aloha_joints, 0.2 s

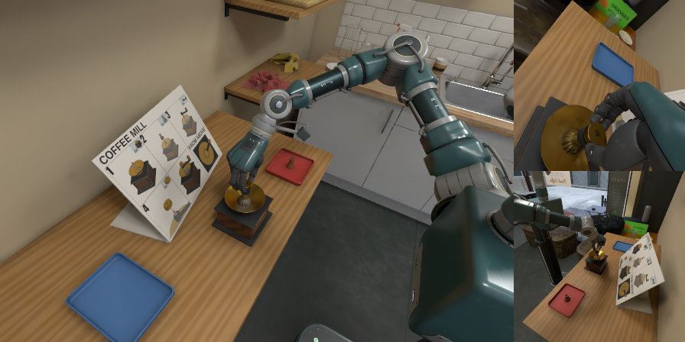R joints 126 42 -133 101 -37 41 126, 519 -76 167, 4 -1 -100, 16 99 0, 22, tips 14 27 124, 23 65 125, 6 64 125, -10 43 56, -22 41 51. Torso joints 708. Base. Camera 295 365 675, 30 -67 -68, -87 -48 9
[2.191, 0.724, -2.324, 1.771, -0.647, 0.708, 2.205, 0.23, 0.014, 0.027, 0.124, 0.023, 0.065, 0.125, 0.006, 0.064, 0.125, -0.010, 0.043, 0.056, -0.022, 0.041, 0.051, 0.708, 0.000, 0.000, 0.000]

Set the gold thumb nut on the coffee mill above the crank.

[2.356, 0.654, -2.527, 1.902, -0.729, 0.435, 2.576, 0.08, 0.016, 0.040, 0.121, 0.022, 0.059, 0.123, 0.006, 0.056, 0.122, -0.010, 0.044, 0.056, -0.021, 0.041, 0.051, 0.708, 0.000, 0.000, 0.000]
